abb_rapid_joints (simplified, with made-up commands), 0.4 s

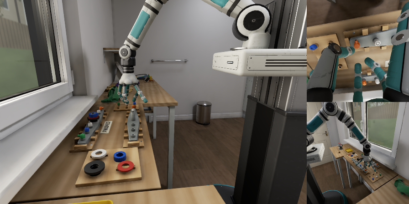R joints 14 47 99 0 34 -53, 587 -128 82, 0 0 -100, 78 63 0, 34, tips 0 -25 147, 111 -36 131, 15 20 146, -14 20 147, -107 -35 134. Torso joints 768. Base. Camera 381 732 300, 8 -96 -25, -100 -9 0
MoveAbsJ [13.9,46.8,99.3,0.5,34.1,-53.1], v10, fine, tool0;
g_MoveTo 34.0;
Set_thumb [0.0,-25.0,146.5];
Set_index [110.9,-36.1,131.0];
Set_middle [14.7,20.3,146.5];
Set_ring [-14.4,20.3,146.9];
Set_little [-107.4,-34.6,134.1];
Set_torso [767.7];
Set_base [0.0,0.0,0.0];

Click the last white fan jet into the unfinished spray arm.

MoveAbsJ [21.1,54.3,85.5,-0.2,40.3,-84.9], v300, fine, tool0;
g_MoveTo 34.2;
Set_thumb [0.0,-25.7,145.6];
Set_index [112.7,-36.9,129.5];
Set_middle [14.9,20.5,145.8];
Set_ring [-14.3,20.1,146.9];
Set_little [-109.5,-35.7,132.0];
Set_base [-0.1,0.2,0.0];
